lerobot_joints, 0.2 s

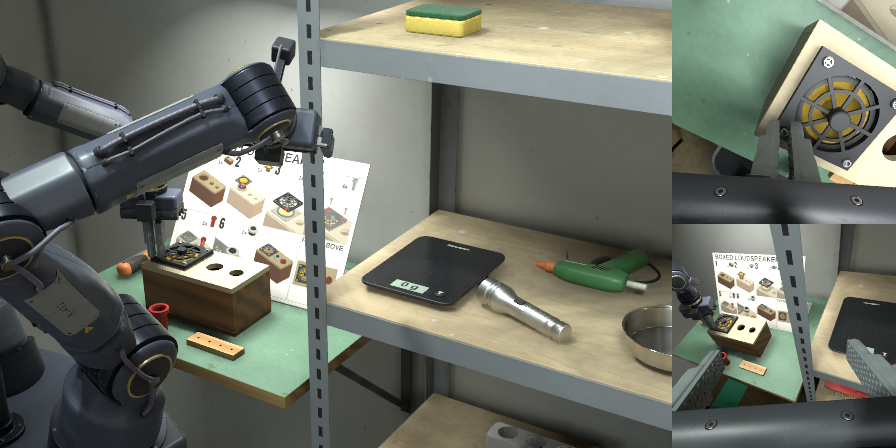R joints 5 -37 -10 105 23 70 128, 299 -283 480, 72 48 -50, 51 -86 -9, 110. L joints 18 34 28 97 -41 62 -120, 480 218 123, 0 0 -100, 51 -86 0, 8. Torso joints 479. Base. Camera -610 -1095 876, 72 57 -39, 62 -79 -2
{"right_j1.pos": 5.1, "right_j2.pos": -37.0, "right_j3.pos": -10.2, "right_j4.pos": 104.7, "right_j5.pos": 23.3, "right_j6.pos": 70.2, "right_j7.pos": 127.9, "right_grip.pos": 100, "left_j1.pos": 18.2, "left_j2.pos": 33.8, "left_j3.pos": 28.5, "left_j4.pos": 97.3, "left_j5.pos": -41.0, "left_j6.pos": 61.8, "left_j7.pos": -120.2, "left_grip.pos": 7, "t1.pos": 479.1, "forward.pos": 0.0, "left.pos": 0.0, "turn_left.pos": 0.0}

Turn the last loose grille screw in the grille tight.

{"right_j1.pos": 5.1, "right_j2.pos": -37.0, "right_j3.pos": -10.2, "right_j4.pos": 104.7, "right_j5.pos": 23.3, "right_j6.pos": 70.1, "right_j7.pos": 127.9, "right_grip.pos": 100, "left_j1.pos": 19.5, "left_j2.pos": 34.2, "left_j3.pos": 30.2, "left_j4.pos": 97.1, "left_j5.pos": -41.9, "left_j6.pos": 62.4, "left_j7.pos": -129.3, "left_grip.pos": 21, "t1.pos": 479.2, "forward.pos": 0.1, "left.pos": 0.0, "turn_left.pos": 0.0}
